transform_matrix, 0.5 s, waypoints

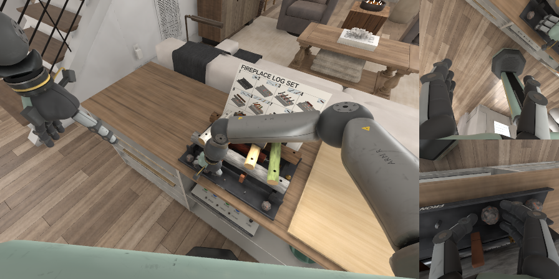R 502 49 30, 21 15 -97, 47 85 23, 46, tips 0 -31 144, 23 28 146, 0 33 147, -23 27 146. L 376 344 382, 0 0 -100, 0 -100 0, 126, tips 0 76 145, 23 -74 147, 0 -74 147, -23 -74 147. Base. Camera 129 8 732, 60 5 -80, 8 -100 0
right matrix: -0.856 0.472 0.209 0.502 0.505 0.850 0.148 0.049 -0.108 0.232 -0.967 0.030; gripper: 0.046; thumb: 0.000 -0.031 0.144; index: 0.023 0.028 0.146; middle: 0.000 0.033 0.147; ring: -0.023 0.027 0.146
left matrix: 1.000 0.000 -0.002 0.376 0.000 -1.000 -0.001 0.344 -0.002 0.001 -1.000 0.382; gripper: 0.126; thumb: 0.000 0.076 0.145; index: 0.023 -0.074 0.147; middle: 0.000 -0.074 0.147; ring: -0.023 -0.074 0.147
base: 0.000 0.000 0.000

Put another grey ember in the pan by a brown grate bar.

right matrix: -0.856 0.472 0.209 0.502 0.505 0.850 0.148 0.048 -0.108 0.232 -0.967 0.044; gripper: 0.049; thumb: 0.000 -0.037 0.145; index: 0.023 0.030 0.146; middle: 0.000 0.030 0.147; ring: -0.023 0.029 0.147
left matrix: 1.000 0.000 -0.002 0.376 0.000 -1.000 0.000 0.344 -0.002 0.000 -1.000 0.382
